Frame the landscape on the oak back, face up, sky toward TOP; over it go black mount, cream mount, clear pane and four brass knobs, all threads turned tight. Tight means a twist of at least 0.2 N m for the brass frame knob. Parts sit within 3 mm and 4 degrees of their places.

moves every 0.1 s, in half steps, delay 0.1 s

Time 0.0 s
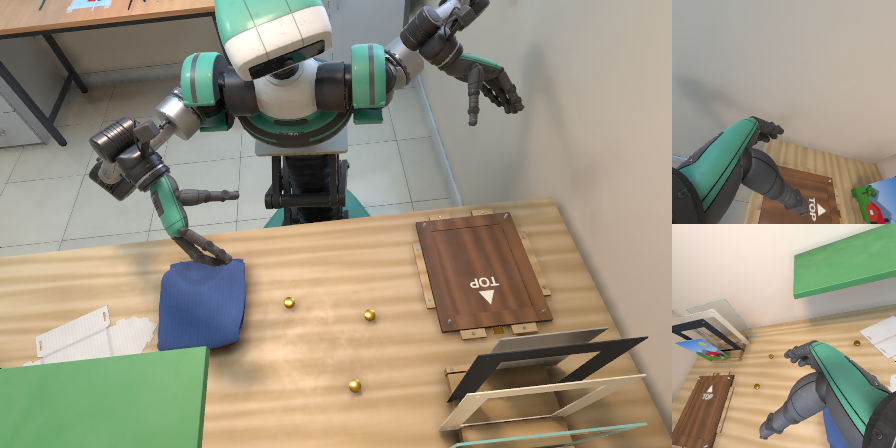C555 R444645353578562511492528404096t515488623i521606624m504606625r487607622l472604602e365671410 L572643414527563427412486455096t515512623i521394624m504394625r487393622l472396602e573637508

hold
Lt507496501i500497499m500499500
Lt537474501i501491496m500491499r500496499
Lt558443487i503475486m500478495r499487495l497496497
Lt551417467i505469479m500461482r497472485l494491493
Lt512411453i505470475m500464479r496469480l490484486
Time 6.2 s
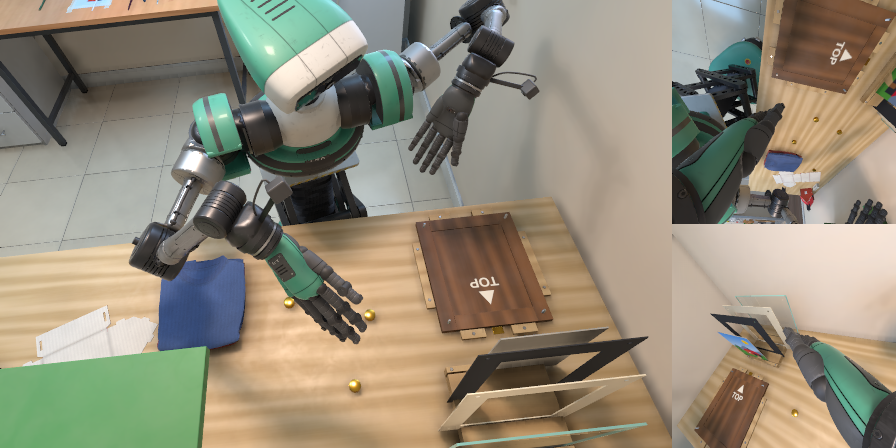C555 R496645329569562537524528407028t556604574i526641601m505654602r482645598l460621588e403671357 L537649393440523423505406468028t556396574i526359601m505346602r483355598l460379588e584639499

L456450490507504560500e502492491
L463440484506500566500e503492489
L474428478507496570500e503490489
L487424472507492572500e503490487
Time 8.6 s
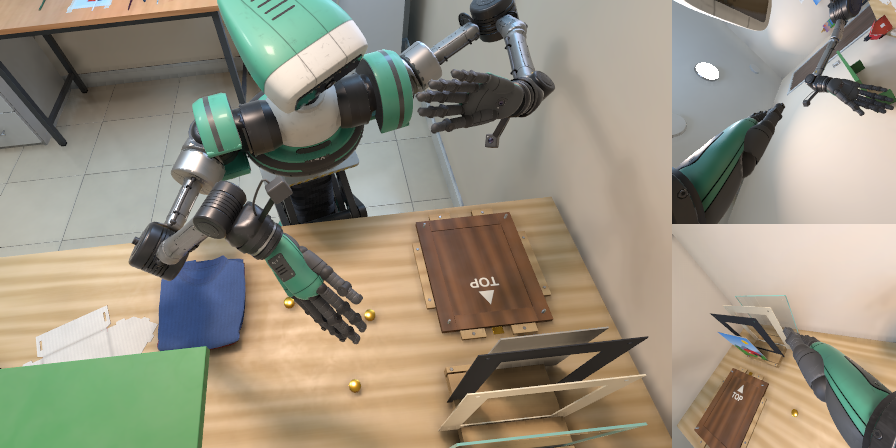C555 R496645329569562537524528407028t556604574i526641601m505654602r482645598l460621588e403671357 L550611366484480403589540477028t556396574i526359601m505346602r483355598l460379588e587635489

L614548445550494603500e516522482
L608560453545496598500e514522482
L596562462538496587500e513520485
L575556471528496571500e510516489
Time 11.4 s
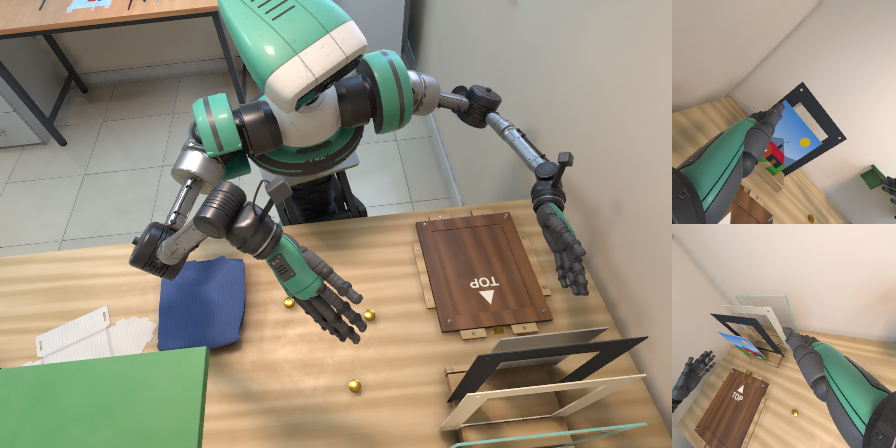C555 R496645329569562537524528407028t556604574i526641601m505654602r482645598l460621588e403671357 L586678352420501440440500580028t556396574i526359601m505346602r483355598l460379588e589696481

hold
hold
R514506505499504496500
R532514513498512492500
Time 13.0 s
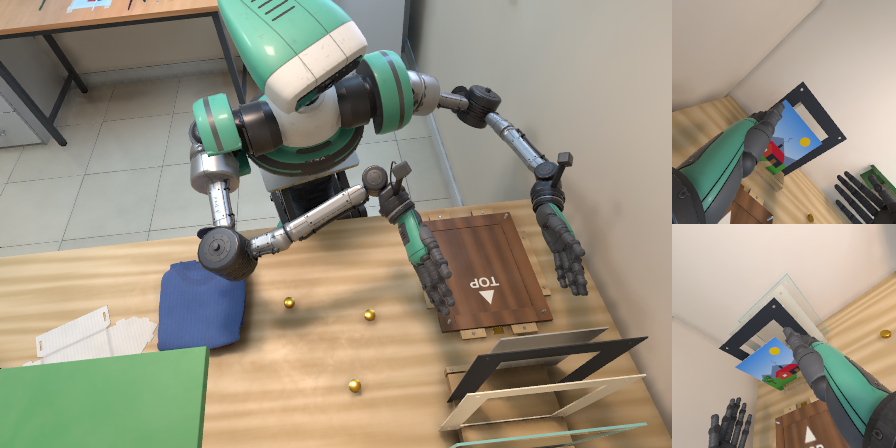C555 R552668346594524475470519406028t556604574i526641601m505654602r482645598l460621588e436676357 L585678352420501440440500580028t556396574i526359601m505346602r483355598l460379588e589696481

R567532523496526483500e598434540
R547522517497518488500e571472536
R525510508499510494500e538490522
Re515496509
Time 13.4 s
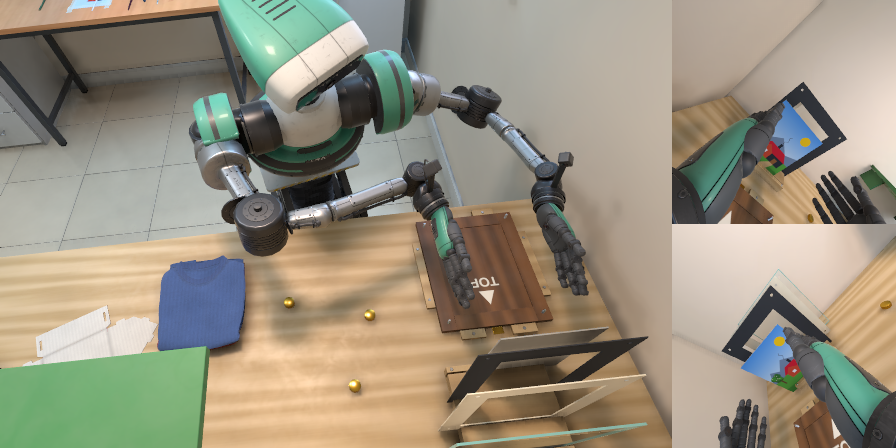C555 R566674349590512459457520412028t556604574i526641601m505654602r482645598l460621588e455660363 L586678352420500440440500580028t556396574i526359601m505346602r483355598l460379588e589696481

hold
L500496500500502500500
hold
hold
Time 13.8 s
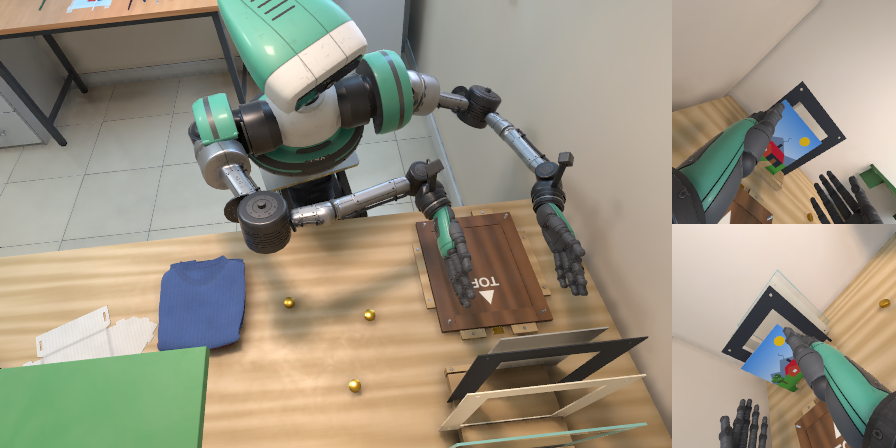C555 R566674349590512458456520412028t556604574i526641601m505654602r482645598l460621588e457660364 L585678352419501441441500581028t556396574i526359601m505346602r483355598l460379588e589696481

R501506496 L501506496
R503512489502500500500 L503512489
R505522478e498502499 L507522478502498501500
R505530468e493496498 L511528469
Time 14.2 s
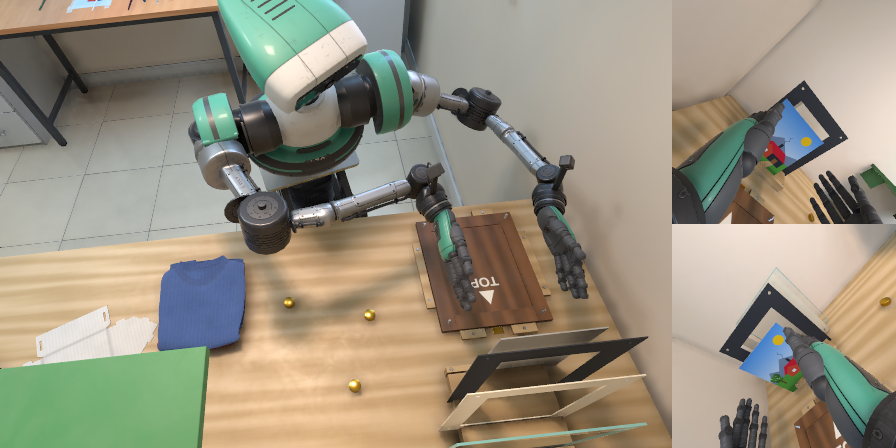C555 R566676348590512458456521412028t556604574i526641601m505654602r483645598l460621588e457660364 L586680351419501441441500581028t556396574i526359601m505346602r483355598l460379588e589696480

R505534462500498500500e495500497 L510534465
R503534462e495502497 L506534464
R501526471500500502500e498502499 L504528472
R499514480e500498500 L502516481
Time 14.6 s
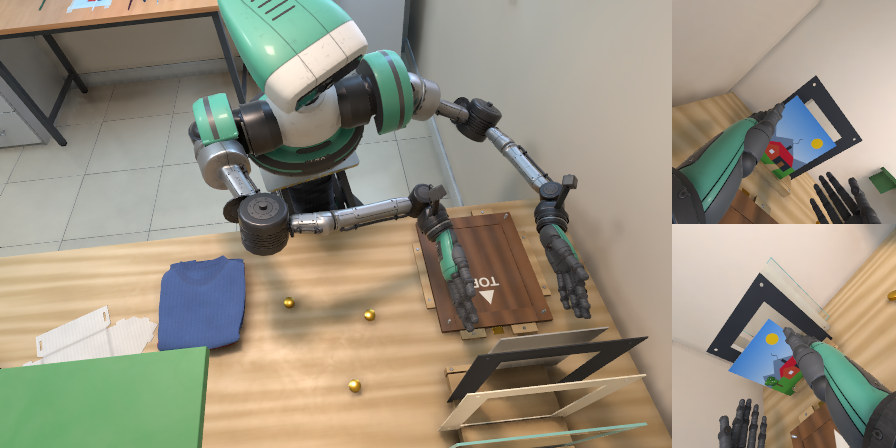C555 R567683340590512459457521412028t556604574i526641601m505654602r482645598l460621588e456660364 L588687343420500441441498580028t556396574i526359601m505346602r483355598l460379588e589700472

R500508492 L500508492
R500502498
hold
hold
hold
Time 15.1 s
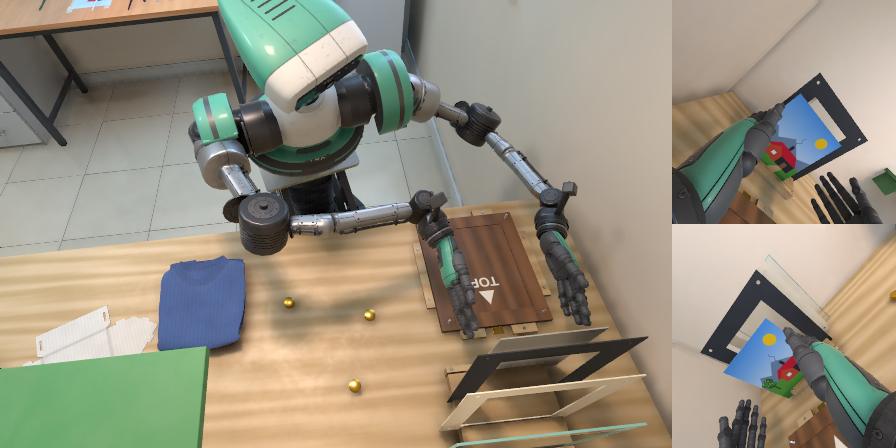C555 R567685338590512459457520412028t556604574i526641601m505654602r482645598l460621588e456660364 L588688341420500440440498580028t556396574i526359601m505346602r483355598l460379588e588702470

R502498489 L503496489
R504498474 L504494474500502498500
R506496455500502498500 L506490455
R507496445 L505490445500502498500
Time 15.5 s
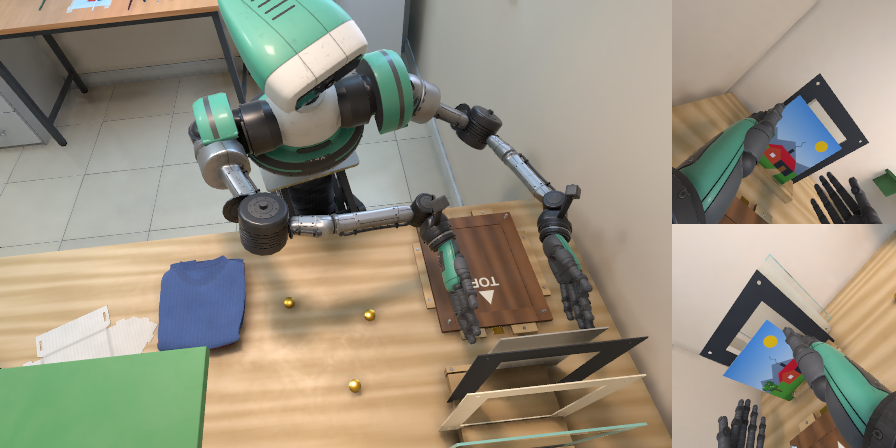C555 R568684335590512459457520412028t556604574i526641601m505654602r482645598l460621588e456660364 L589688338419501441441499581028t556396574i526359601m505346602r483355598l460379588e588702467

R510496448500502500500 L504492448
R512498458 L498494457
R517498475 L491496471
R518498487 L486498485
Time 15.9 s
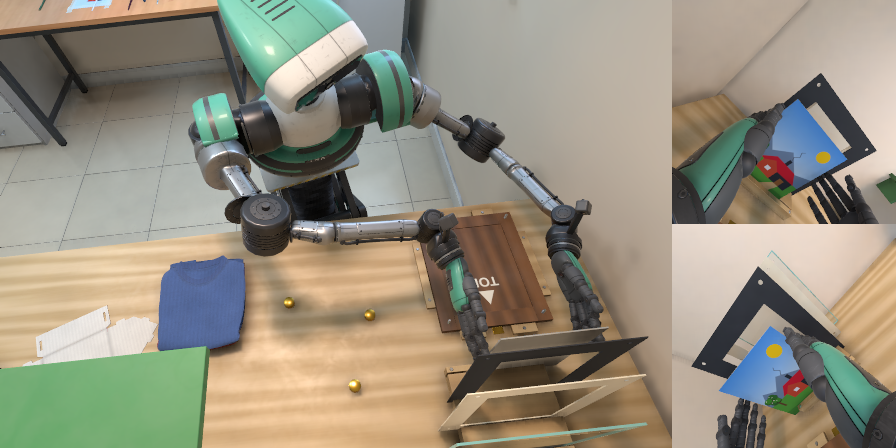C555 R570684324590512457456520413028t556604574i526641601m505654602r483645598l460621588e457661364 L588686327419501442442500581028t556396574i526359601m505346602r483355598l460379588e587702455

R518496498 L484500494
R517498502 L481500497
R516498504i501502497 L483500498i501498497
R514498505i501501498 L485500499
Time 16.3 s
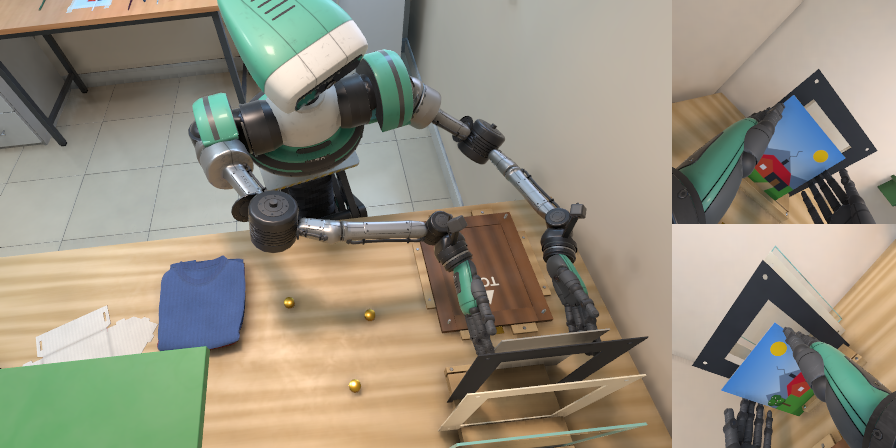C555 R573684323589512457455520413030t556604574i526644597m505654602r483645597l460621588e460662366 L586686326419501441441500581030t556396574i526356596m505346602r483355598l460379588e587703454

R511498503i501497502 L487500499i501503503r500503503
Ri502499500 Li501501500r500503503
Ri502497502r500499501 Li501504503r500502502
Ri502497502 L490500500i502502500r500500499
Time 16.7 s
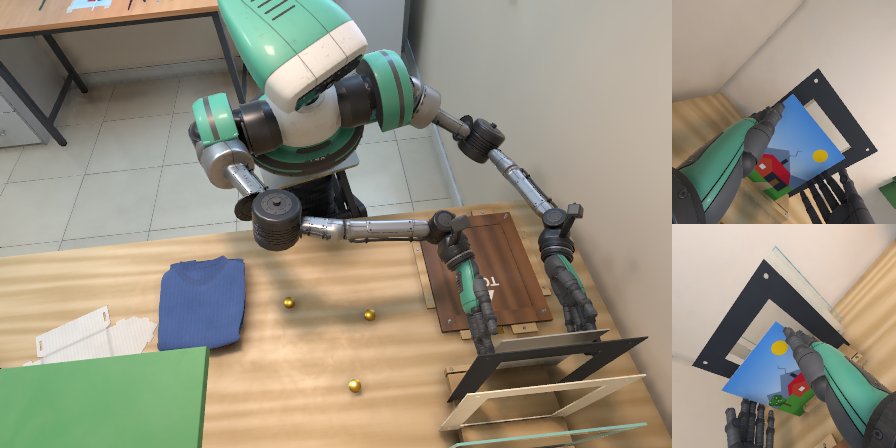C555 R574684323589512456454521414030t556604574i526645595m505654602r482646596l460621588e462662367 L585686326420501440440500580030t556396574i526355595m505346602r483355598l460379587e587702455

Ri502496502 L490498500i502504503
R507488504r500498502 L492488500i502503501
R505476503i501498500 L494476501i501502500
R503460503i501501497 L494462501i501502501
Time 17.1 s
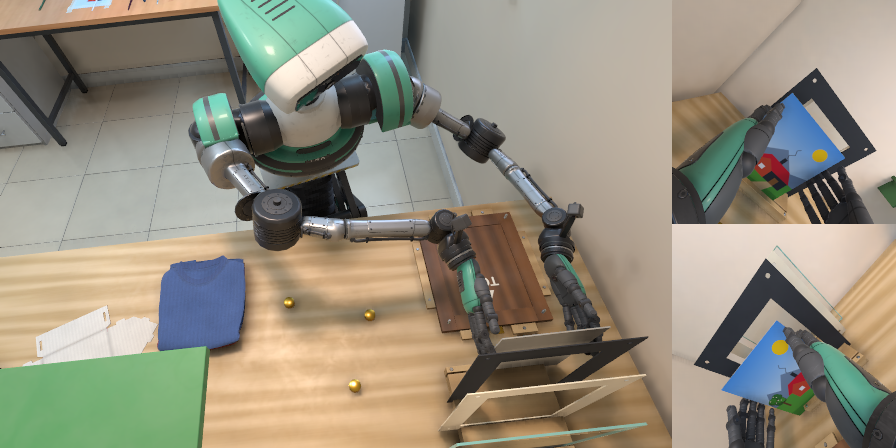C555 R575682323589512456454521413029t556604574i527642596m505654601r482647595l460621587e462662367 L585685326420501440440499580030t556396574i527356594m505346601r483354596l460379587e587702454

R501452504i501504495r500497504 L495452503i501502502r499501501
R501454512508498500500i500501500m500499501 L494452510509502502500i501502503m500502502e526454512
R501462520519498502500i499501501r500496505 L493462520519502502500i500502503e533436525
R499474529527498502500 L494472532528502504500i500502503r500500501
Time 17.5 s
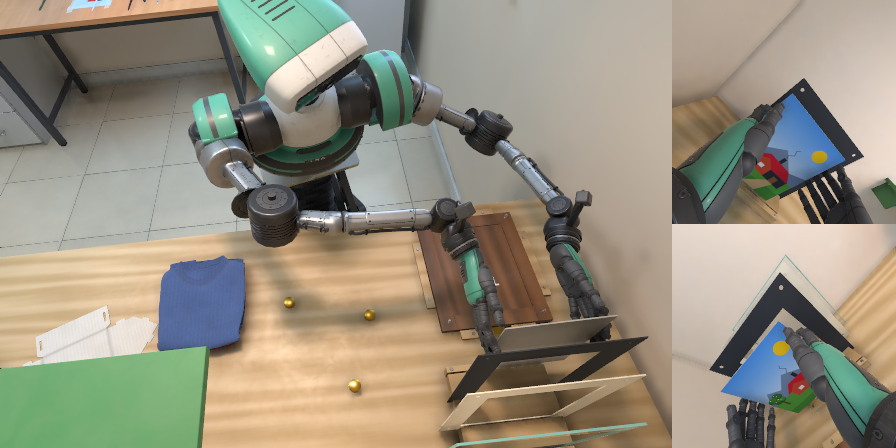C555 R574674324589515457454524414031t556604574i528645593m504654601r482647595l460621587e461658367 L584676327419503441441496580029t556396574i528357595m505346601r482354595l460379587e591696455

R498482533533498502500i499498503m500499501 L493480537534502504500i500498498m499502502
R498490535538498503500i499499502m500499501r501495505 L493488539538502505500i499502503r500502502
R498494535538498503500i500498502r501495505 L493492537538502505500i499499500r500503504
R498500533535498502500i500499502r501495505e499482502 L492498535538502503500r500504504l500498497
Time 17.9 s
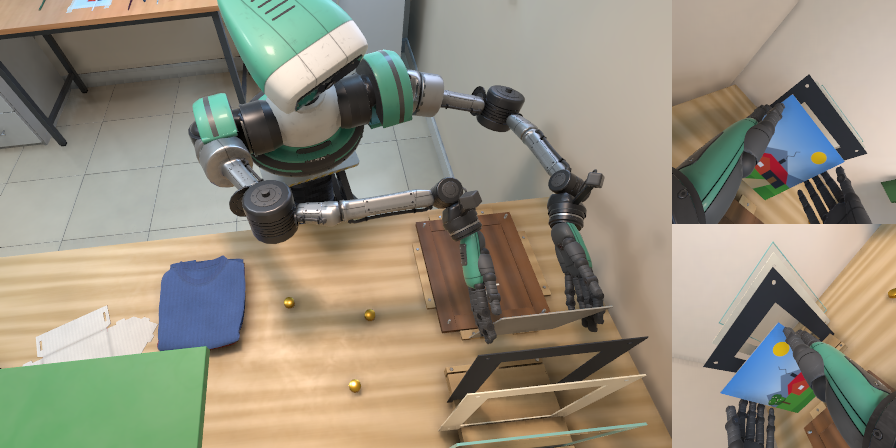C555 R574672331589526462454544423030t556604574i527645596m504653602r481645597l460621587e461655367 L583674334419515443441475577029t556396574i527356595m504347602r482354595l460379587e596682462

R498504533535496502500e499474502 L492500535536502504500i500501502r500503504
R498506533538496503500r502495505l500502497e501476504 L492502535536502506500i500502503m501501502r500504505
R498512533538498503500i499499501r502495506e501482504 L490508533538502505500i500503504
R498516533538498503500i499498502r502496505e501484504 L489512531538502505500i499504505m501501501r501504505
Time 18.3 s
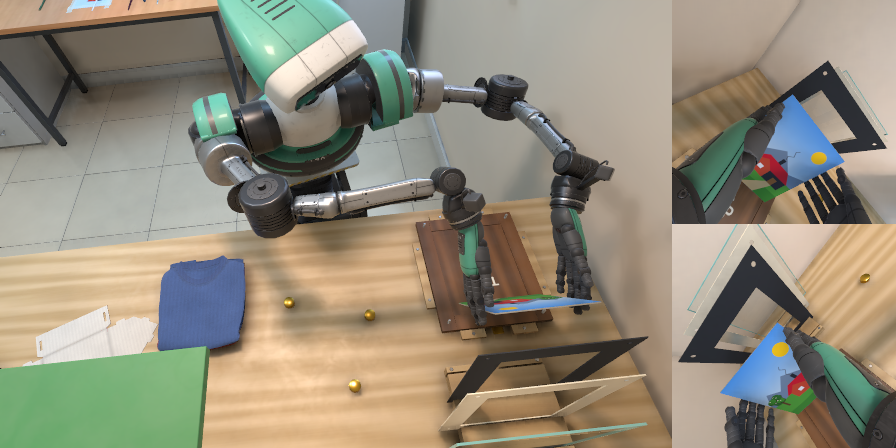C555 R573673338588537471453561437030t556604574i527645596m504653602r482644598l460621587e460651368 L583675342419528449442454567030t556396574i527356595m504347602r482354596l460379587e598676465

R499520531538498503500e501488504 L489516531538502505500m501501501r501503504
R500522533537498501500i499498502e498500500 L489518530536502506500r501503503
R500528533537498501500i500499500r501497503e502506500 L487524530536504506500r501502503
R500532533537498501500r501498502e504506499 L486528528537504507500r501503504
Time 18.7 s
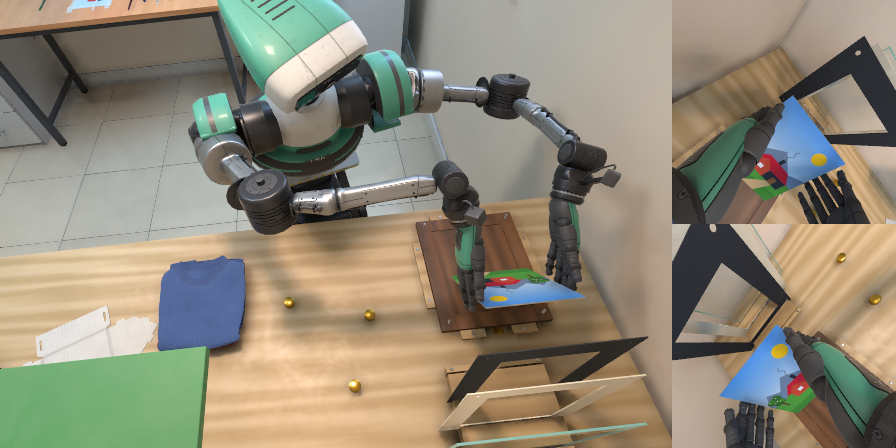C555 R572678344587545481451575455029t556604574i527643598m504653602r483643599l461621587e461649368 L582679348419539457442437552029t556396574i526356597m504347602r482354596l460379587e598673463

R502534533537496501500e500512498 L486530528537504507500r501504504
R502538533537496501500i499500499r500499502e501516498 L487534530538504505500r501504504
R500540533537498501500i499499499r500499502e501516498 L487534530536504506500r501504504
R500544535537498501500i499499500r500499501e503524497 L487538530537502507500r501505504
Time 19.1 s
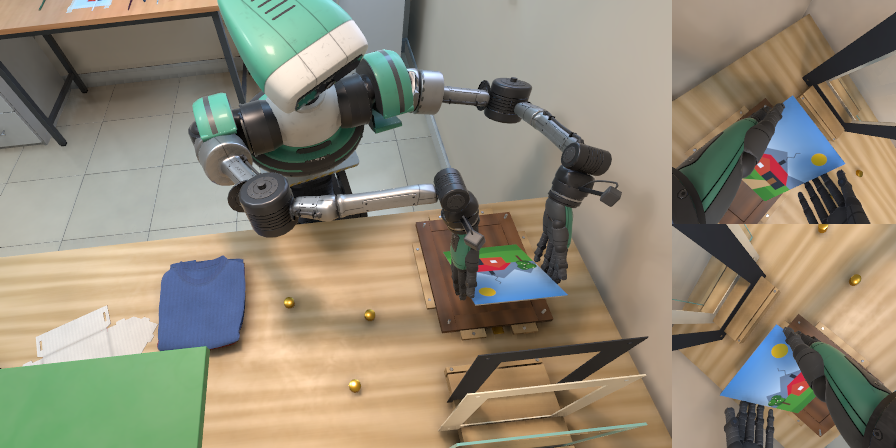C555 R571686351586551494450583476029t556604574i527644597m504653602r483644598l461621587e461651368 L581686355418548469444424534029t556396574i526356597m505347602r482354597l460379587e598673460

R500544535537498501500i500499499r501495505 L486540528537502507500r501505505
R501538529531498501500i500501497r500498501 L487536524531502507500i500504504
R503528520520498499500i500502496e501516498 L490526517522502505500r501505505
R503514514512498497500i500502496r500499499 L490514509
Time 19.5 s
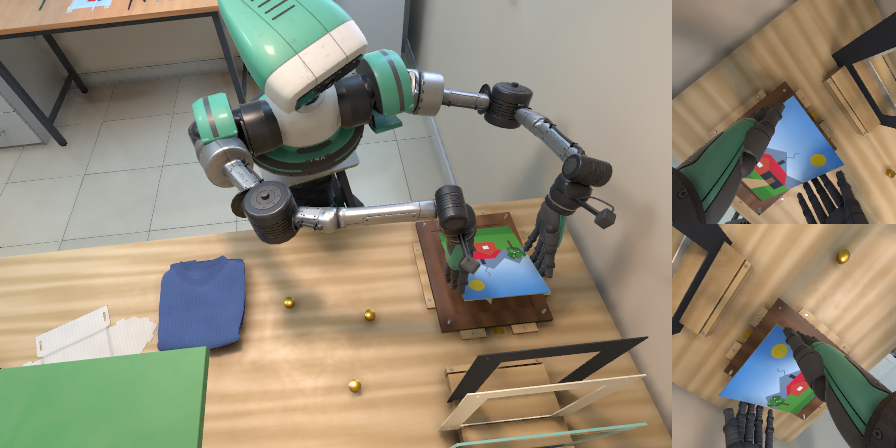C555 R570695357585553507448585496029t556604574i527644597m504653602r482644599l461621587e461656367 L581694361417552480445418515029t556396574i527357597m505347602r483355597l460379587e597674456

Ri500502495r500499499 L491504504r500505506
Ri500503493r500499499 L490498502501502504500i500503503m499500500r500505505
hold
Ri501503493r501495503 L494500499i500502503r500505505
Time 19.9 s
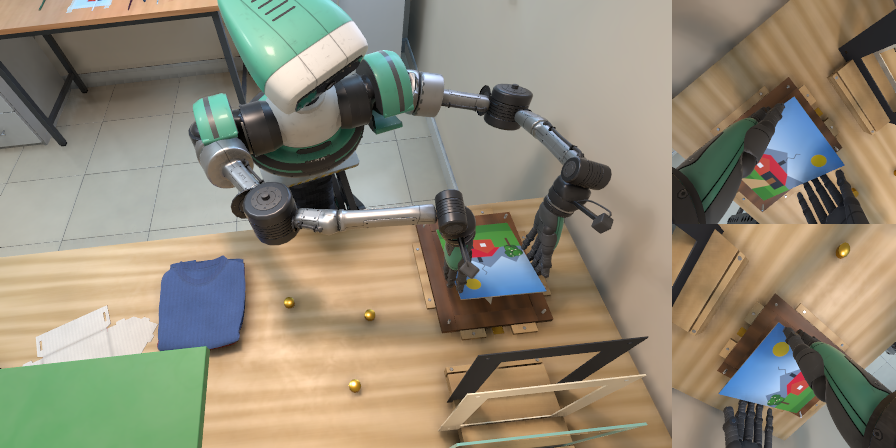C555 R570696358585552509448585498031t556604574i526647593m504653602r482646596l461621587e461656367 L580695362417552482446417513028t556396574i527359599m504347603r483357599l460378587e597675455

Ri501499502r501497502
Ri500498505m500500501r501496503 Li499501501r500503504
Li499500501
R502500501i499497505 L494500501
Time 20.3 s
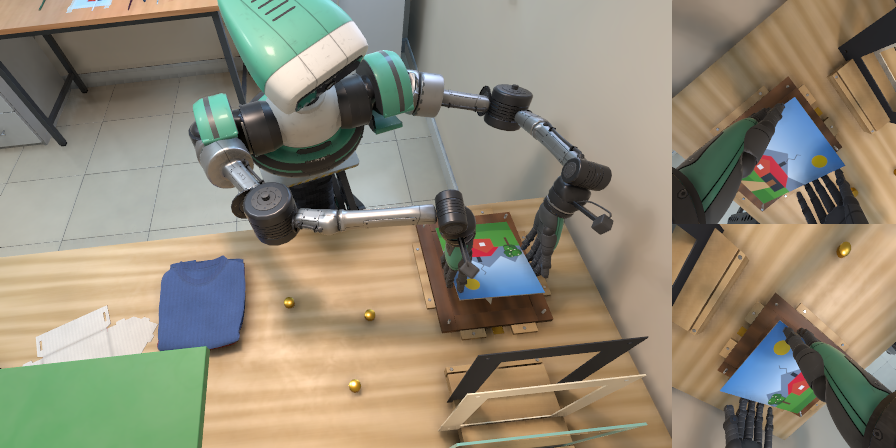C555 R570696358585552509448585498032t556604574i527646593m504655600r483645595l460621587e461657367 L580695361416552482446417513028t556396574i527359599m504347603r483357599l460378587e597675455

R502510501502500500500m500497503r500497504 L494510499503500503500i500499500r500502503
R502522500506498501500i500497503m500496504 L492522500506498507500r500502502
R502528500509498502500i500498502r500497504 L491528498508498508500i500501501r500501502
R500526500509498502500i500498502m500499501 L491528498508498506500
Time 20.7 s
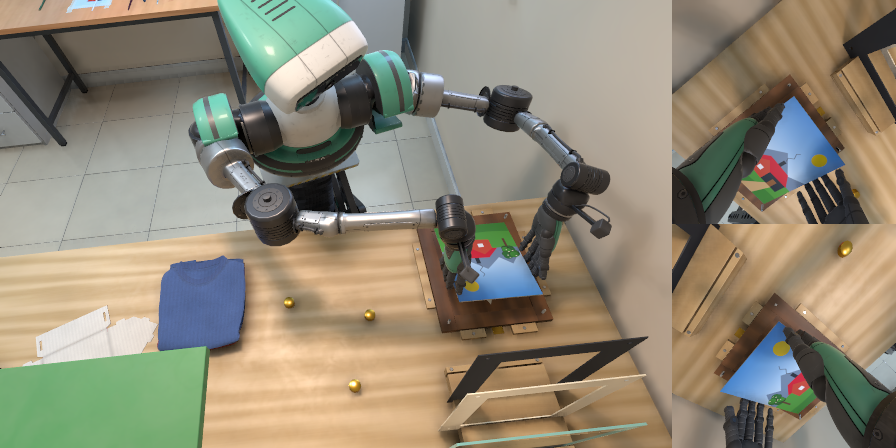C555 R570699357584553511447585500030t556604574i527645595m504653602r482645596l460622587e462658367 L580698362416551483447416510029t556396574i527356597m504347603r482356598l460378587e597675455

R500522502i500497504 L490524500i500501501r500502502
R499518502r500497505 L488518503i500502502r500502502
R503510503i500496504 L493510504501500504500i500501500
R508506506i500496504 L499506504i500502501
